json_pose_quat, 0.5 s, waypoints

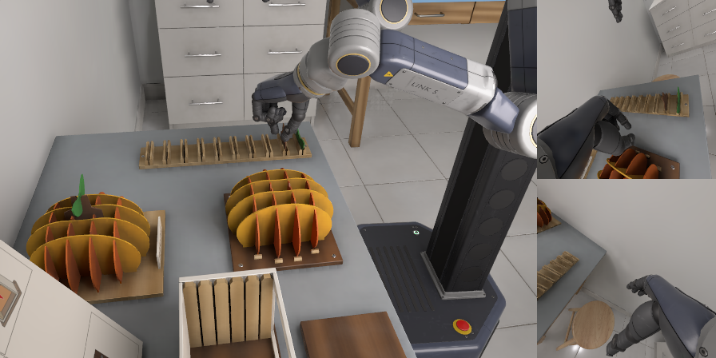R 501 -138 252, 0 0 -100, 100 0 0, 96, tips 15 -12 123, 21 106 124, 4 106 125, -13 107 122, -28 104 102. L 439 204 123, 5 -9 -99, -69 72 -10, 1, tips 15 -35 124, 16 -59 126, 6 -43 73, -10 -41 65, -22 -40 58. Base. Camera 530 898 539, -8 -80 -60, -100 8 3
{"right": {"position": [0.501, -0.138, 0.252], "rotation": [0.000, -0.707, -0.707, 0.001], "gripper": 0.096, "thumb": [0.015, -0.012, 0.123], "index": [0.021, 0.106, 0.124], "middle": [0.004, 0.106, 0.125], "ring": [-0.013, 0.107, 0.122], "little": [-0.028, 0.104, 0.102]}, "left": {"position": [0.439, 0.204, 0.123], "rotation": [0.007, -0.371, 0.927, -0.050], "gripper": 0.001, "thumb": [0.015, -0.035, 0.124], "index": [0.016, -0.059, 0.126], "middle": [0.006, -0.043, 0.073], "ring": [-0.010, -0.041, 0.065], "little": [-0.022, -0.040, 0.058]}, "base": [0.000, 0.000, 0.000]}

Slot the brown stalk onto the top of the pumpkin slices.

{"right": {"rotation": [0.000, -0.707, -0.707, 0.002]}, "left": {"position": [0.433, 0.154, 0.117], "rotation": [0.018, -0.548, 0.835, -0.045], "index": [0.015, -0.059, 0.126], "middle": [0.006, -0.043, 0.074], "little": [-0.021, -0.039, 0.060]}}
